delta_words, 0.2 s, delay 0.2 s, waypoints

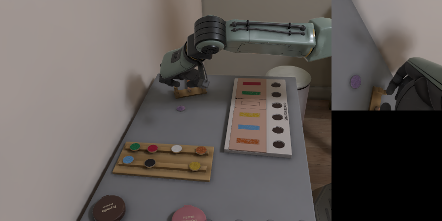R 2 503 834, 23 84 49, -94 6 35, 9, tips 22 36 128, 24 76 130, 8 52 89, -13 49 80. Base. Camera 548, -6 58 81, 99 11 0

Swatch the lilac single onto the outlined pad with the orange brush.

R right 6 away 41 tipnear 14 ccw 7 tipleft 4 close 1t500501500i500499500m500500500r500500500 B500500500
